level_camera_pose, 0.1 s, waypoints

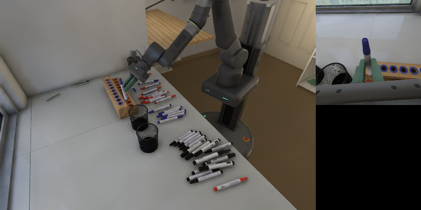R -179 521 736, -67 56 -48, -59 -1 81, 12. Base. Camera 1503, -3 65 76, 100 4 0
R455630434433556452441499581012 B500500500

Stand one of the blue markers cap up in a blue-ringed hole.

R451631435432552448439500580000
